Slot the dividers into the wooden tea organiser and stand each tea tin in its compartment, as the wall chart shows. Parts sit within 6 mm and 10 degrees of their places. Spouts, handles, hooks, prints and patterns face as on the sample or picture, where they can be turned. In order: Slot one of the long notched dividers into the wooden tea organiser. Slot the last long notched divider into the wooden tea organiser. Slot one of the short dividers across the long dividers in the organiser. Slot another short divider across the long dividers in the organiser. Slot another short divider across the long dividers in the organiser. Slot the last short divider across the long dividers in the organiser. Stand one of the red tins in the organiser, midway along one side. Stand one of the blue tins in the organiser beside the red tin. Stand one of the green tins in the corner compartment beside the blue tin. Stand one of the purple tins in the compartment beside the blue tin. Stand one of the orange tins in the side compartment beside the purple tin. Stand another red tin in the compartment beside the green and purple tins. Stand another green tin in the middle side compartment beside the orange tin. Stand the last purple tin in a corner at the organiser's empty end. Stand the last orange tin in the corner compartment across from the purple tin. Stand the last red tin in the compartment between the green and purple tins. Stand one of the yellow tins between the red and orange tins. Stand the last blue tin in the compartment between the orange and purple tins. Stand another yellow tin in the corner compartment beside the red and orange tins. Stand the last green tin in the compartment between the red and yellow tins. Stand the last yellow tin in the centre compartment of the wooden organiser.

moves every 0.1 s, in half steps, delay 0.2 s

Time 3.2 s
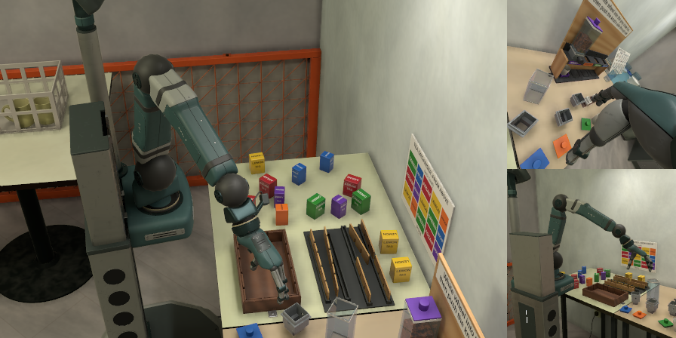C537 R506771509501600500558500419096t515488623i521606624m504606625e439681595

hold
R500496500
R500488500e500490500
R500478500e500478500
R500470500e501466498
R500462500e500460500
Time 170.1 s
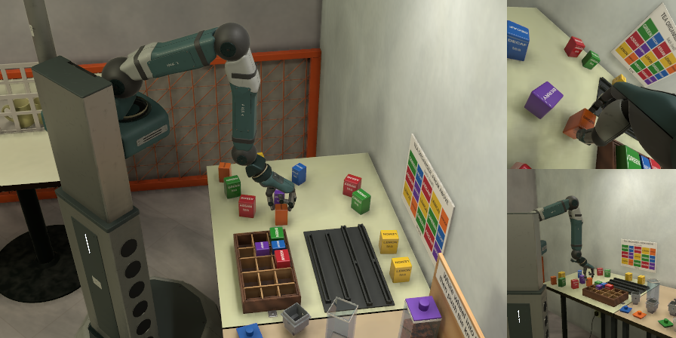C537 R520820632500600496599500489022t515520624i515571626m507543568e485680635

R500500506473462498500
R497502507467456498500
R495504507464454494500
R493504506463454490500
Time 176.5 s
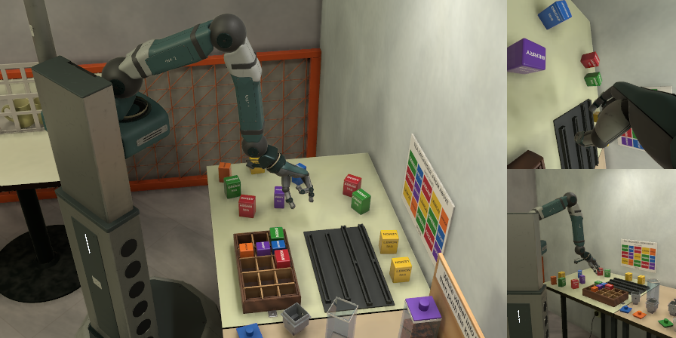C537 R539808630527583451585503552032t515514624i515579626m507544574e484675639

R589504591493476491500
R587504590493476491500
R589502589493478491500
R588502588496480490500
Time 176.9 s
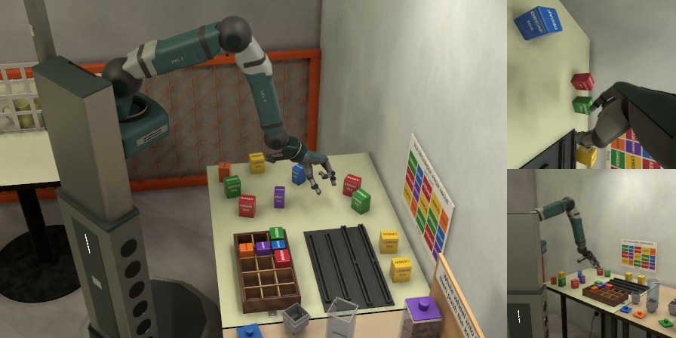C537 R559809648541578453574502567032t515514624i515579626m507544574e487682650

R580506581496482490500
R568510568495486491500
R541520542498492495500
R514528519
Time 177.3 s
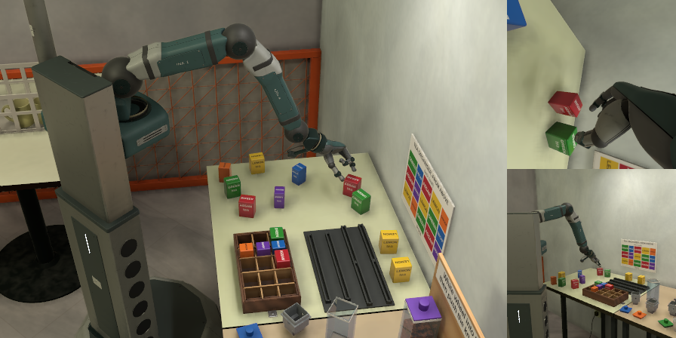C537 R577810665552573456565501576032t515514624i515579626m507544574e489693658

R502522505
R499512502
R499504502
hold
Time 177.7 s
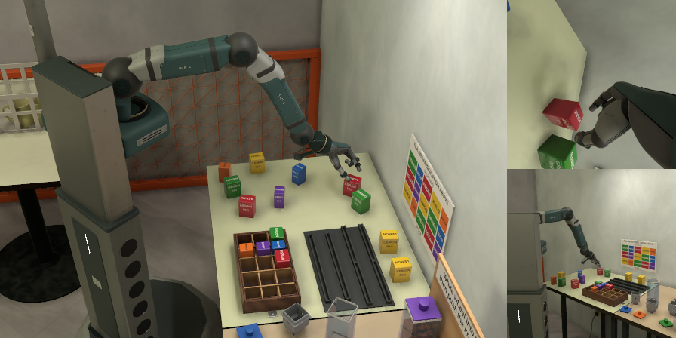C537 R580814667553573456564500577032t515514624i515579626m507544574e490698659

hold
R499514502500500500500
R499526504
R499528502
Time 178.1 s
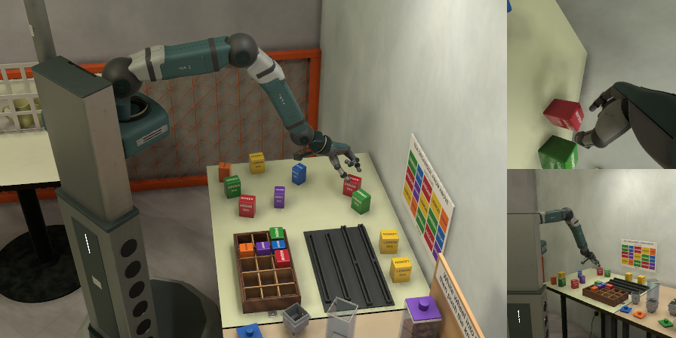C537 R579816667553573456564500577032t515514624i515579626m507544574e491699660

R499524502
R498514499
hold
R500500500
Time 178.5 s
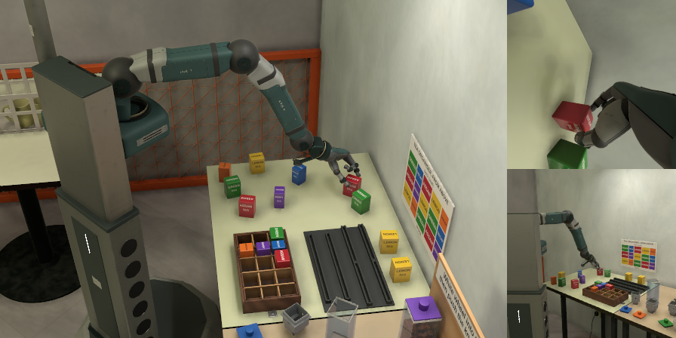C537 R579821668553573457563500577032t515514624i515579626m507544574e491704660

Rt500505500i500495500
hold
Rt500505500i500494500
Rt500504500i500494500
Rt500504500i500494500
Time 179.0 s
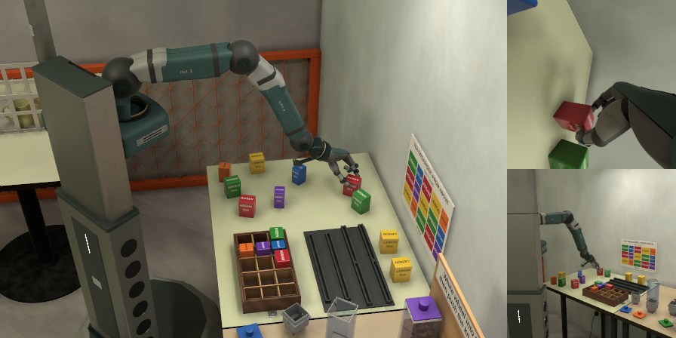C537 R579821668553573457563500577026t515519624i515575626m507544574e491704660

Rt499500500i500499500
Rt500503499i501496499
Rt500505499i501494499m500500497
Rt501507499
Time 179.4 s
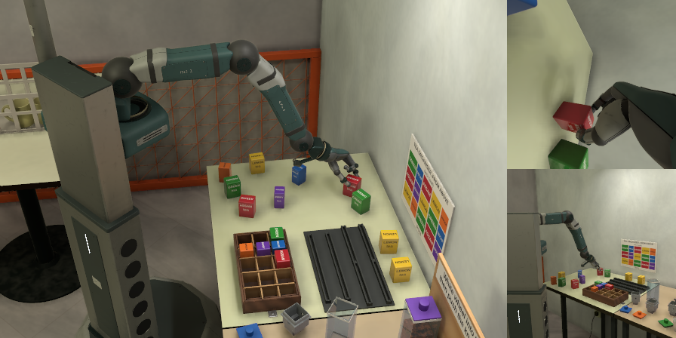C537 R579821668553573457563500577024t515519625i515572626m507544574e491704660

Rm500500497
Rm500500497
Ri500494499m500500497
Rt500505499m500500497
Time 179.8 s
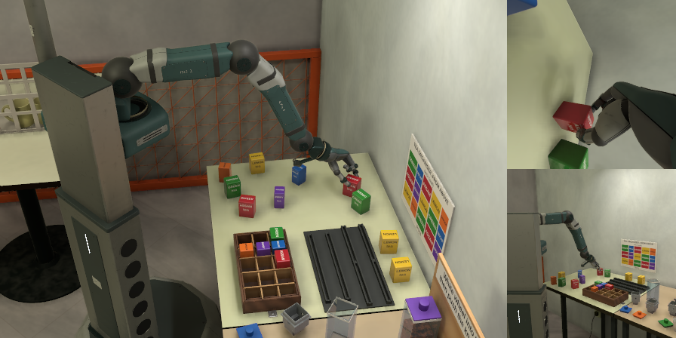C537 R579821668553573457564500577022t516520624i515572626m507544570e491704660

R500500500501502503500
R502498501508506507500
R503498499514512514500
R505496498523522524500
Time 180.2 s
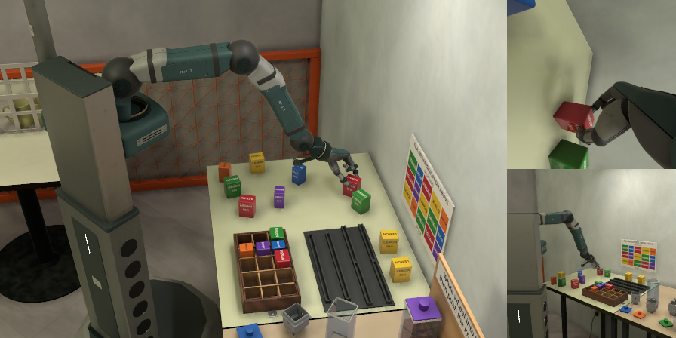C537 R579821668550575457565500576022t515520624i515571626m507544567e491703660

R507496498529532529500
R508496497532538528500
R508496497533540524500
R506498496533542520500
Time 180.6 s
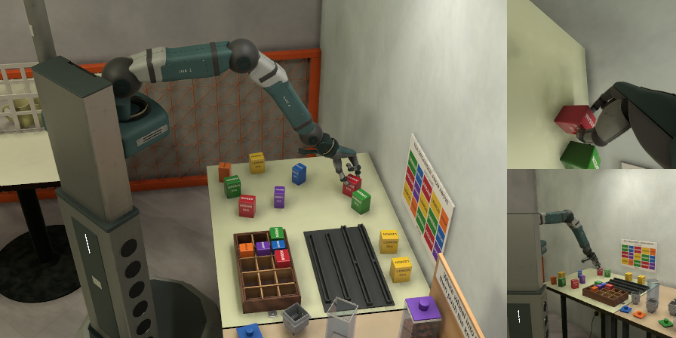C537 R580821667526590466580499560022t515520624i515571626m507544567e491702658

R504498495534544518500
R504498495533546513500
R502490494532544511500
R501458496521530506500
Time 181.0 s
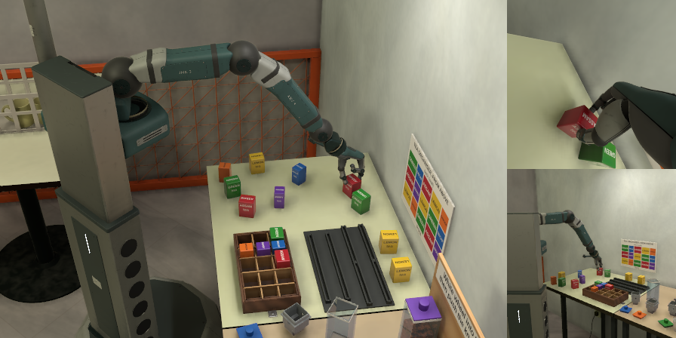C537 R580820667505599485595499530022t515520624i515571625m507544567e491703656

R498426495511518504500
R482422480513524511500
R465436463519538523500
R457462451523550529500
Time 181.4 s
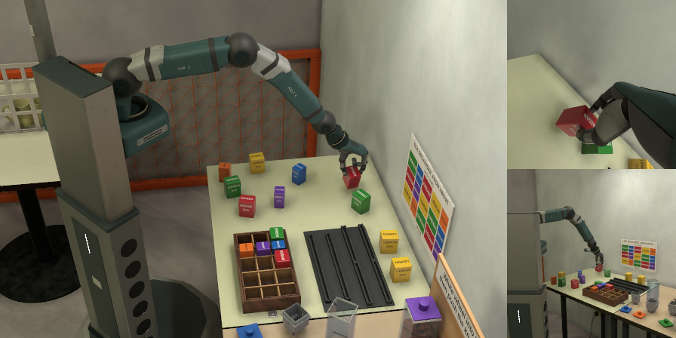C537 R578808666498600499599502510022t515520624i515571626m507544567e490692654

R451484444525556529500
R447494443522560530500
R445496444522562530500
R445496444519564529500
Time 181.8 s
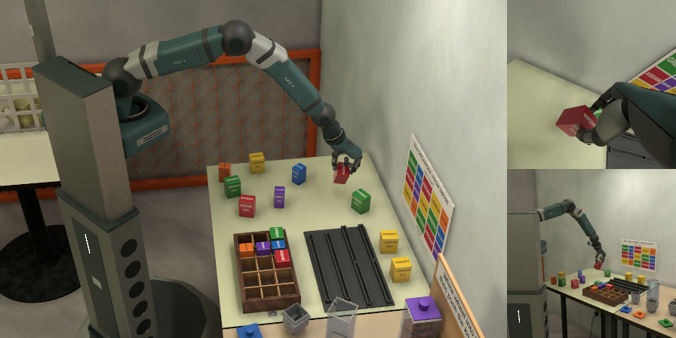C537 R567803655481596521593525472022t515520624i515571626m507544567e487683648

R447496444516562530500
R445496444514564529500
R443496443512566529500
R444496446510566528500
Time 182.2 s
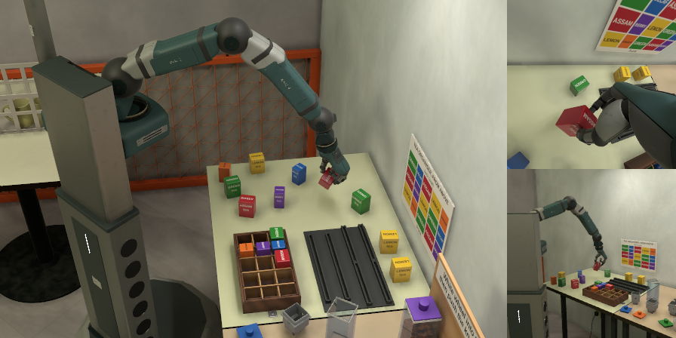C537 R555802645477587544563548438022t515520624i515571626m507544567e485679641

R443496447508564529500
R443496447505564530500
R441496449503566529500
R442496451502566529500
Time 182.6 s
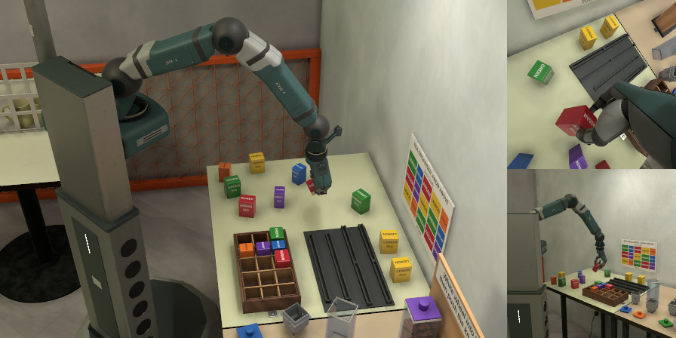C537 R543800634486579559515561422022t515520624i515571626m507544567e483676634

R441494453499564530500
R443494454496564531500
R443494454496564533500
R444494456493564534500
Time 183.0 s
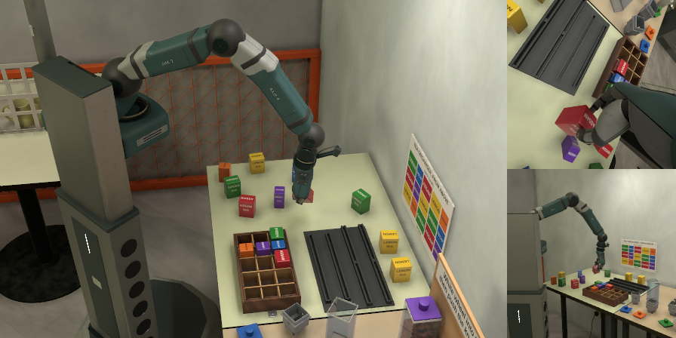C537 R530799623500578562463558427022t515520624i515571626m507544567e481674627

R444494456491562533500
R445492459489560534500
R445492459488562536500
R448494458485560537500
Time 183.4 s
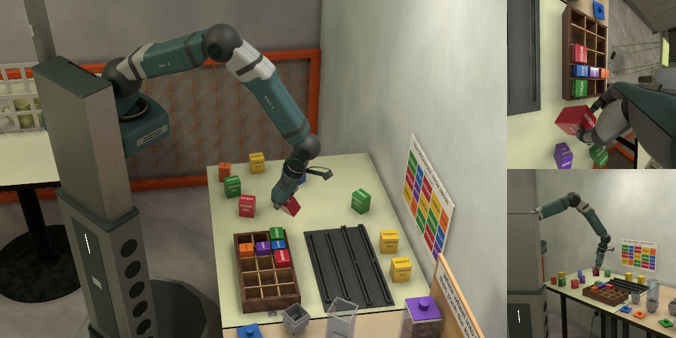C537 R518798612508583555421539452022t515520624i515571626m507544567e479675620

R448494458485558539500
R453494462485552537500
R461496469486542531500
R475508482490526520500
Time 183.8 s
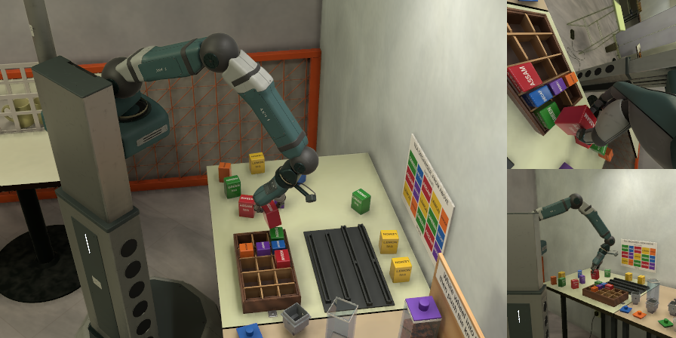C537 R506796602505591542401510489022t515520624i515571626m507544567e478679613

R488520491496514511500
R496520499
R499512502
hold
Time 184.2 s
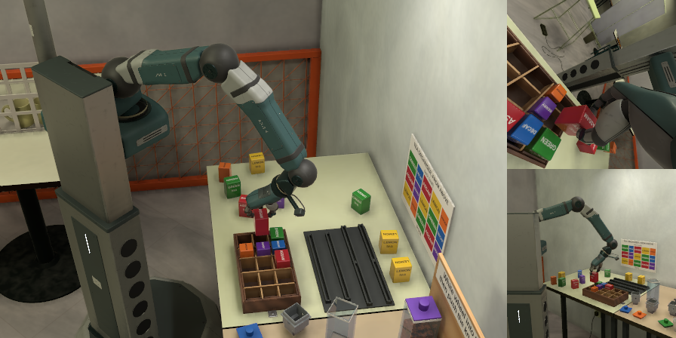C537 R502799599501593537400500502022t515520624i515571626m507544567e478683610

R502500501500500500500
hold
R500500500
R499502502
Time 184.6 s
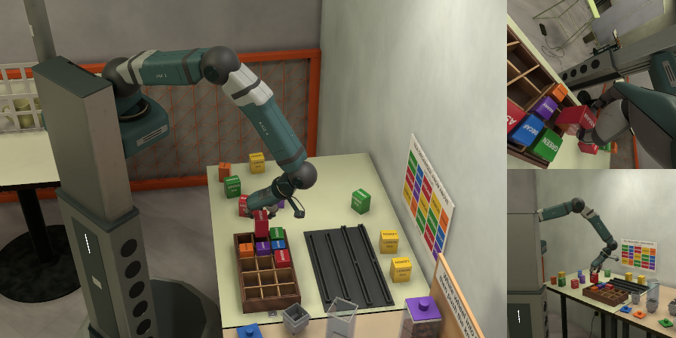C537 R503800599501593537400500502022t515520624i515571626m507544567e478684610

R499512502502498501500
R500524500504498501500
R500534500
R500536500
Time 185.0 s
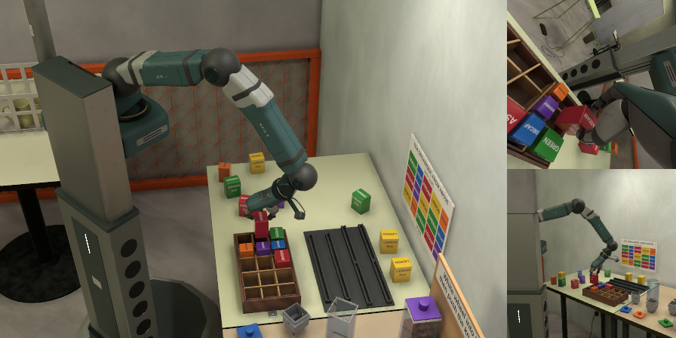C537 R502803600500592539400499501022t515520624i515571626m507544567e479687610

R497532501
R498528499
R498528499
R498530499
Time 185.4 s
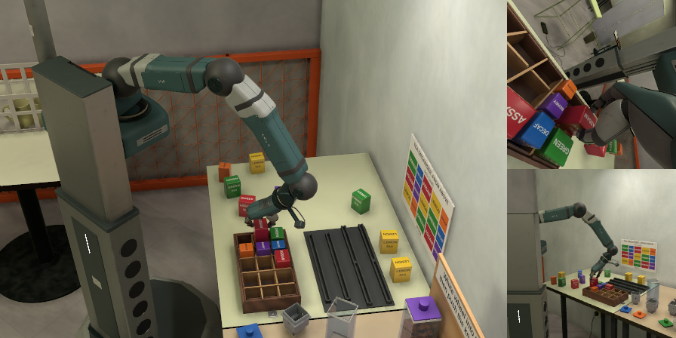C537 R502810600499592539400499501022t515520624i515571626m507544567e481693609

R498528499
R498524499
R498514499
hold
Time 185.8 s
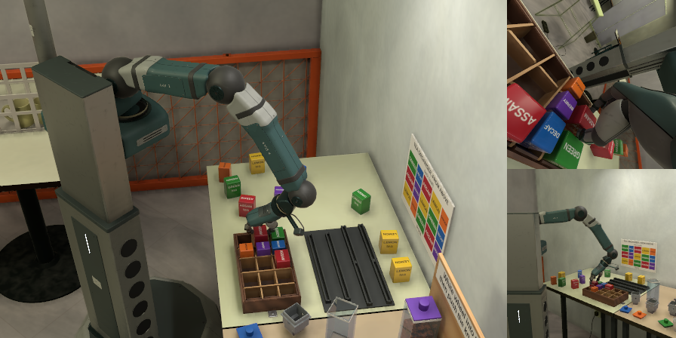C537 R502816599500592539400499501021t515522624i515572626m507544567e481697608

hold
hold
Rt500502500i501497499
Rt500501500i500500501
Rt500498500i500502500
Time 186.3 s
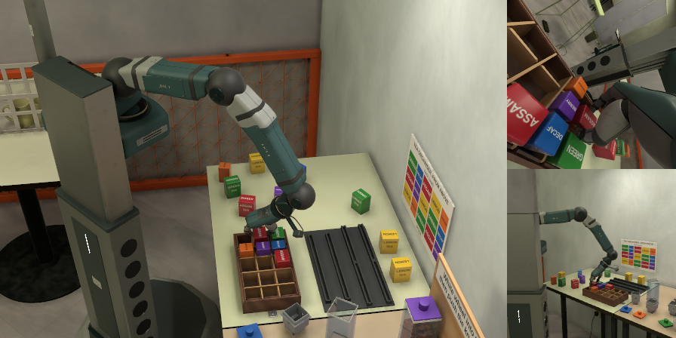C537 R502817599500592539400499501022t515521624i515572626m507544567e481698608

Rt500495500i500504500
hold
hold
Rt500494501
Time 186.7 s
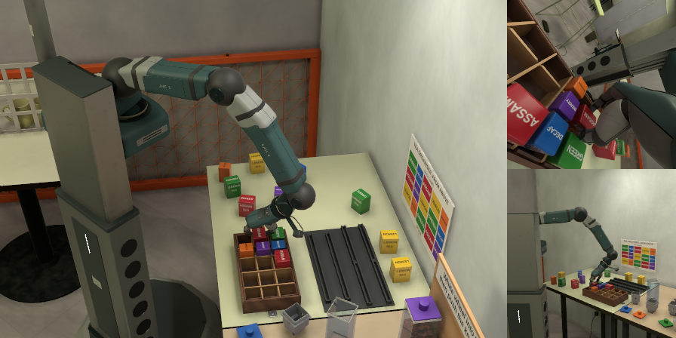C537 R502817599500592539400499501024t514521624i515576626m507544567e481698608

Rt500493501
hold
Rt500492500
Rt501491500
hold
R502490501t501490501
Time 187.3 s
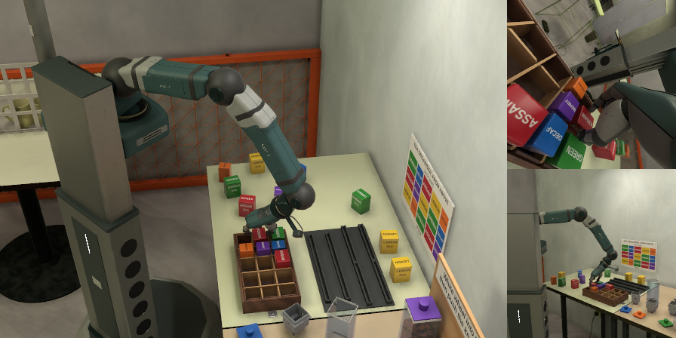C537 R501817599500592539400499501025t514520624i515577626m507544567e481698608

R502470501
R502442501t500492500
R502412501
R500390500t500504500i500501500m500500503
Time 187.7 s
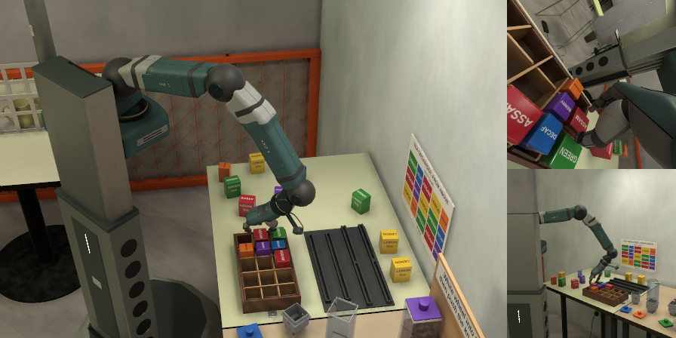C537 R502810599500592539400499501034t515511624i515577626m507544567e480692609

R500378500t500506500m500500505
R500380500m500500505
R500390500t500503500i500500499m500500504
R500410500
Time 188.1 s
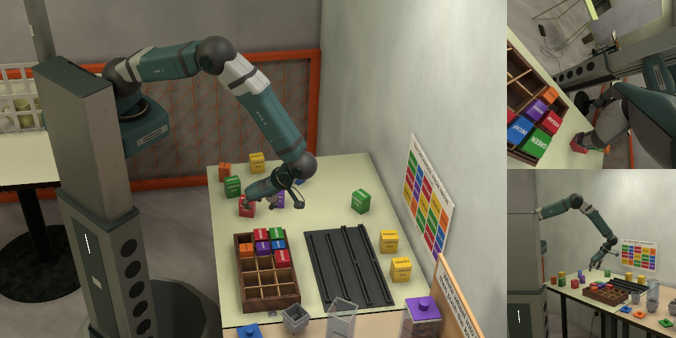C537 R502785599500592539400500501031t515515624i515578626m507544572e474673612

R500440500i500499500
R500468500
R500488500
hold
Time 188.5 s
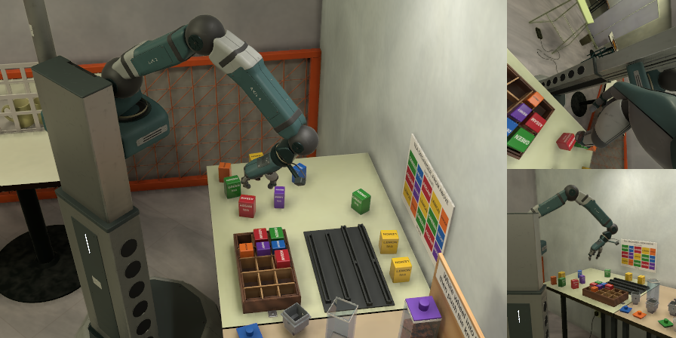C537 R502771599500592539400499501029t515516624i515577625m507544574e470664614

hold
B500500501
B500500508
B499500521
B499500536
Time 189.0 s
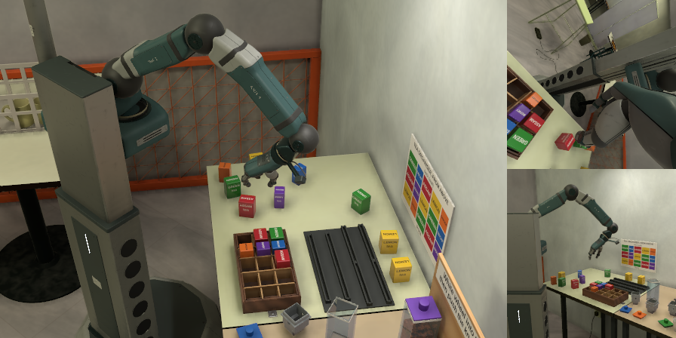C537 R502770600500592539400499501029t515516624i515577626m507544574e470664615

R501500503 B500500548
B501500558
B500500567
R499500502 B500500573
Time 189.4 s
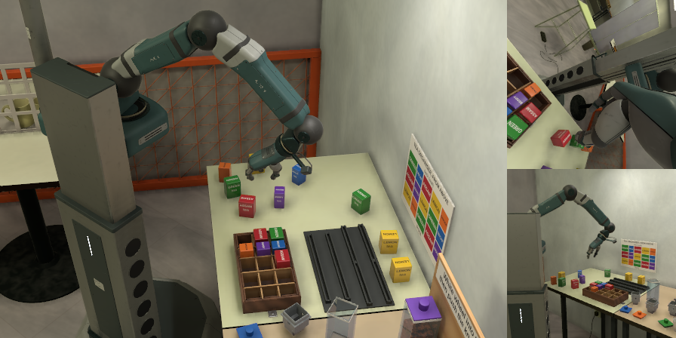C537 R505770612495592539401499489029t515516624i515577626m507544574e472664625

B501500573
B501500570
B501500566
B501500558
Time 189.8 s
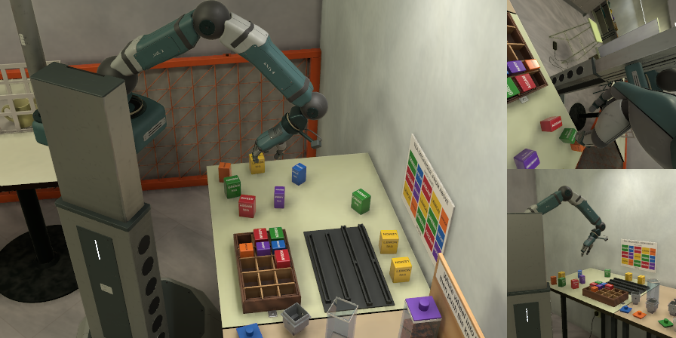C537 R508770636487592537405499468029t515516624i515577626m507544574e473664642

B501500547
B501500534
R501500498 B501500519
B499500507
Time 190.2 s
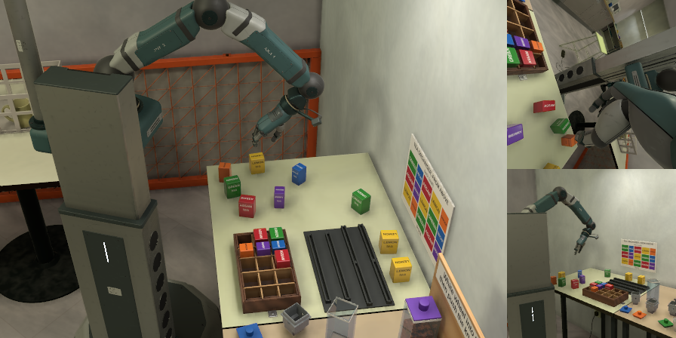C537 R506770655481592534412499453029t515516624i515577626m507544574e471664653

R500498496 B492500504
R500498496 B480499505
B468500507
B457500505
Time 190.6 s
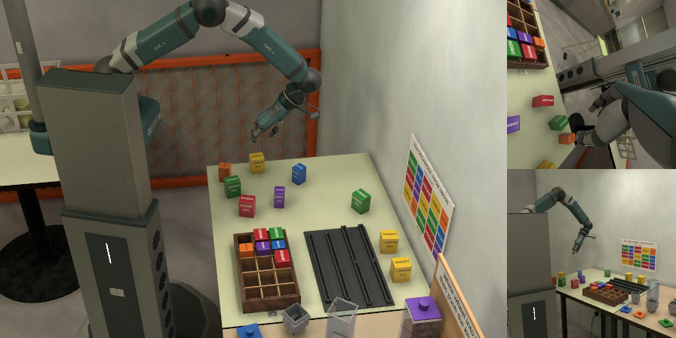C537 R505770657480592533414499449029t515516624i515577626m507544574e469664652

B448500509
B441500514
R499500497 B438500516
B436500518
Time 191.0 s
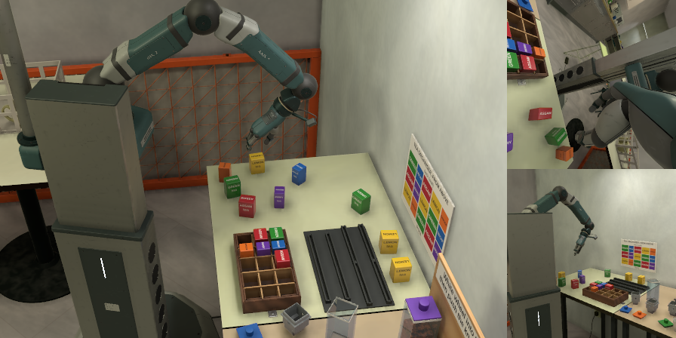C537 R500770642478592532416499445029t515516624i515577626m507544574e465664634

B436500519
B440500518
B446500517
B453501516
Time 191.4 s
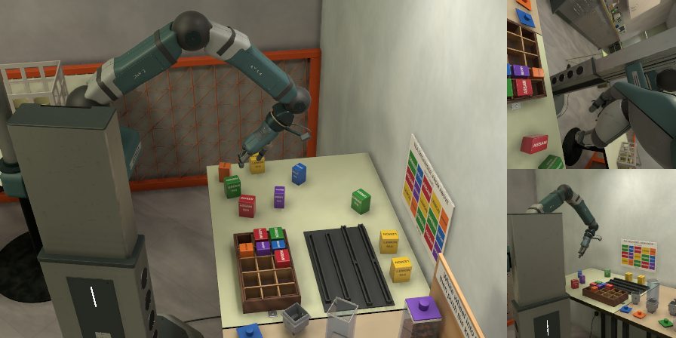C537 R495770621476592531420499440029t515516624i515577626m507544574e460664611

B463501513
B474501510
B487501507
B496501501
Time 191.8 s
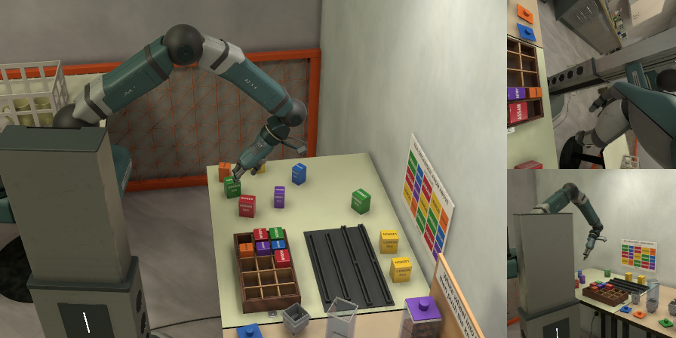C537 R492770606475592530422499437029t515516624i515577626m507544574e457664597

B501501494
B503501484
B504501473
R501500498 B505501463
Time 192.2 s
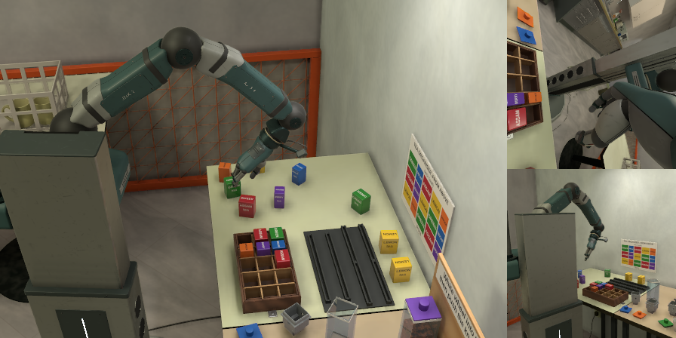C537 R492770604475592530422499438029t515516624i515577626m507544574e458664595

B505501455
B506501448
B507501440
B508501433
